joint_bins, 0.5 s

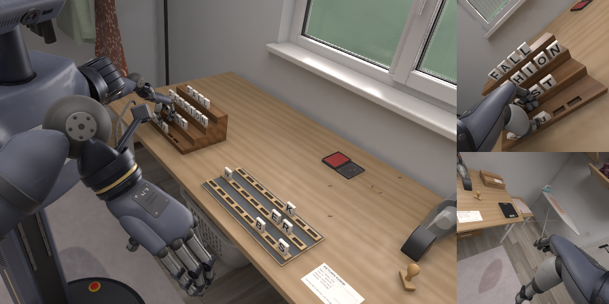R joints 102 50 -68 112 76 -98 58, 512 -203 1225, 0 0 -100, 100 0 0, 96, tips 15 -12 123, 21 106 124, 4 106 125, -13 107 122, -28 104 102. L joints -52 11 81 98 62 -55 -14, -9 692 848, 4 4 -100, -53 -85 -5, 23, tips 15 -28 125, 24 -66 126, 7 -66 125, -10 -39 64, -22 -39 59. Torso joints 721. Base. Camera 680 -490 1646, -26 78 -58, 93 36 8

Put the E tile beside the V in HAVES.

128 128 128 128 128 128 128 255 128 128 128 128 128 128 128 128 128 128 128 128 128 128 128 141 113 106 195 74 107 190 66 128 129 128 128 127 128 128 127 128 128 127 130 128 128 128 128 128 128 128
